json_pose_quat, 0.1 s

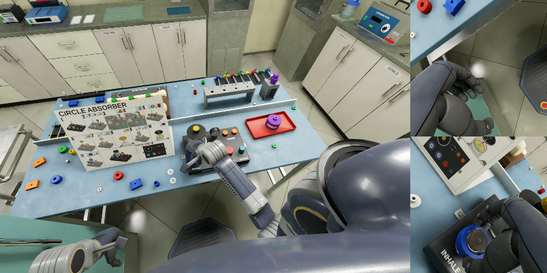R 419 -79 75, -1 0 -100, 96 28 -1, 48, tips 15 16 124, 24 79 125, 6 79 125, -10 40 59, -21 40 54. L 157 252 93, -47 0 -88, -88 0 47, 40, tips 15 -19 124, 21 -74 125, 4 -74 126, -12 -75 122, -27 -77 109. Base. Head -18 56. Camera 99 -21 738, 53 -17 -83, -31 -95 0
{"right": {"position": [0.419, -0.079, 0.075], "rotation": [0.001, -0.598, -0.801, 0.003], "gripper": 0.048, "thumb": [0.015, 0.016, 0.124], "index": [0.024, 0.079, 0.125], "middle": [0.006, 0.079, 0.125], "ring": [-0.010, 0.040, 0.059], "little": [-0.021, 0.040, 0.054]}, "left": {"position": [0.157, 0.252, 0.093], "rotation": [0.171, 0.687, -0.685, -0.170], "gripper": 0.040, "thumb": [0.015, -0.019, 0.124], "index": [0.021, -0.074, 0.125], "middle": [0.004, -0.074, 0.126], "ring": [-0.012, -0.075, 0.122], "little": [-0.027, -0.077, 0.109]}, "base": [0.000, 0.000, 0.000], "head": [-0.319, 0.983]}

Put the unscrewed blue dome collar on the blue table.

{"right": {"position": [0.420, -0.078, 0.077], "rotation": [0.002, -0.437, -0.900, 0.000], "gripper": 0.033, "thumb": [0.015, 0.028, 0.122], "index": [0.023, 0.071, 0.124], "middle": [0.006, 0.073, 0.124], "ring": [-0.010, 0.041, 0.057], "little": [-0.021, 0.040, 0.053]}, "left": {"rotation": [0.171, 0.687, -0.685, -0.171], "thumb": [0.015, -0.019, 0.125], "index": [0.021, -0.074, 0.126]}}
